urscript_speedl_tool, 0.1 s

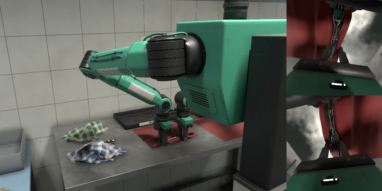R 190 553 1154, -1 100 2, -41 -3 91, 36. L 84 553 1105, -1 100 3, 41 3 -91, 31. Base. Camera 567, -1 27 96, 100 3 0

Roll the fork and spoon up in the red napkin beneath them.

speedl(in_tool([-0.005, 0.002, 0.000, -0.04, -0.02, 0.00]), a=5) # right
rq_move(178) # right
speedl(in_tool([-0.004, -0.002, 0.005, 0.00, 0.00, 0.00]), a=5) # left
rq_move(187) # left
set_base([0.000, 0.000, 0.00])
